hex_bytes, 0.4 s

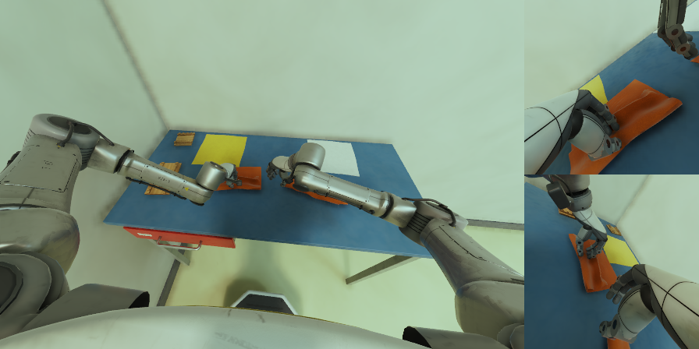R 63 581 451, 0 100 1, -67 -1 74, 40, tips 14 23 134, 25 79 135, 7 79 136, -11 79 131. L -135 637 480, 1 100 5, -10 5 -99, 12, tips 16 -37 134, 25 -65 135, 6 -65 135, -11 -65 131. Base. Head 6 50. Camera 795, 0 77 64, 100 0 0

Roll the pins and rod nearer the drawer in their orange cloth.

8008008008008008009D280080080080080080080080080080080080080286F7FB800800800E0A8008008007FF8127FF800800800800800800800800800800800
